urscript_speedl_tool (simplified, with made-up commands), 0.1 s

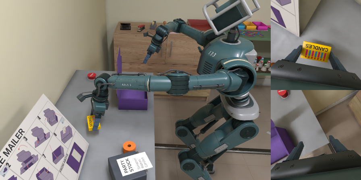R 86 608 1339, -38 92 13, 32 0 95, 86. L -181 672 786, -26 96 -8, -27 0 96, 87. Base. Camera 739, 1 54 84, 100 -1 0

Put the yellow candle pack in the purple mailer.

right: speedl(in_tool([0.000, 0.000, 0.000, 0.00, 0.00, 0.00]), a=5)
right: rq_move(55)
left: speedl(in_tool([-0.181, 0.010, -0.152, 0.16, 0.03, -0.64]), a=5)
left: rq_move(56)
set_base([0.000, 0.000, 0.00])
